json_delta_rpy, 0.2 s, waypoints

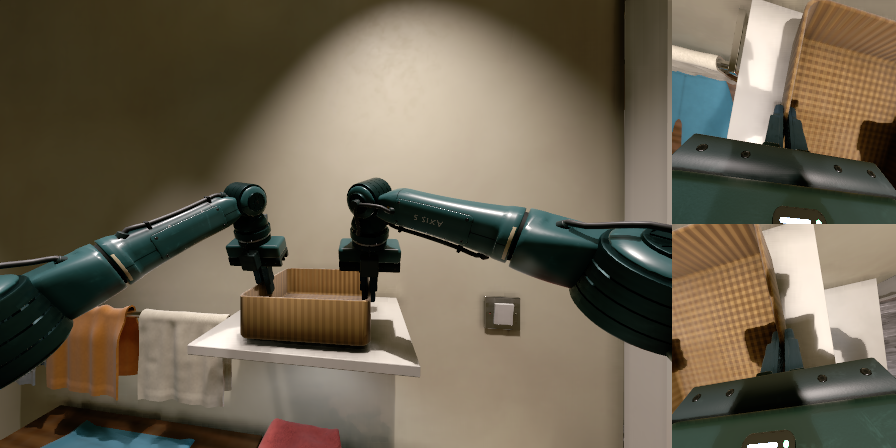R 585 -68 502, 41 -5 -91, -13 -99 0, 5. L 626 156 505, 41 -7 -91, -15 -99 1, 5. Base. Head 0 0. Camera 120 0 649, 100 0 0, 0 -100 0

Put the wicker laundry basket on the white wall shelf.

{"right": {"position": {"x": 8.1, "y": 1.0, "z": -6.2}, "rotation": {"roll": 1.0, "pitch": -0.5, "yaw": 0.0}, "grip": 0.00}, "left": {"position": {"x": 7.1, "y": -3.1, "z": -7.1}, "rotation": {"roll": -0.6, "pitch": 0.0, "yaw": -1.4}, "grip": 0.00}, "base": {"forward": -0.1, "left": -0.2, "turn_left": 0.0}, "head": {"pan": 0.0, "tilt": 0.2}}
